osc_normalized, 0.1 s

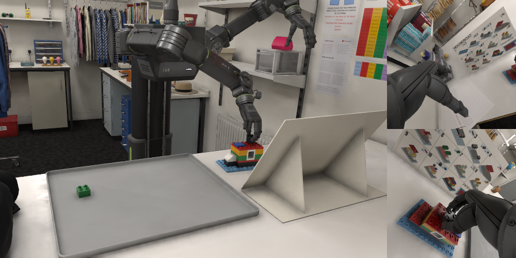R 550 41 107, 0 0 -100, 96 -28 0, 24, tips 13 19 104, 20 54 105, 4 57 106, -9 36 47, -19 35 42. L 499 300 424, 0 0 -100, -100 0 0, 81, tips 13 10 103, 18 -89 104, 3 -89 105, -11 -90 102, -24 -88 86. Base. Camera 1326 -808 471, -76 58 -29, 59 81 5

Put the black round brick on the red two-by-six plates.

[0.004, 0.003, -0.006, -0.001, 0.001, -0.007, 0.78, 0.000, 0.000, 0.000, 0.000, 0.000, 0.000, 0.000, 0.000, 0.000, 0.000, 0.000, 0.000, 0.000, 0.000, 0.000, 0.000, 0.000, 0.000, 0.000, 0.000, 0.000, -1.00, 0.000, 0.000, 0.000, 0.000, 0.000, 0.000, 0.000, 0.000, 0.000, 0.000, 0.000, 0.000, 0.000, 0.000, 0.000, 0.000, 0.000, 0.000]
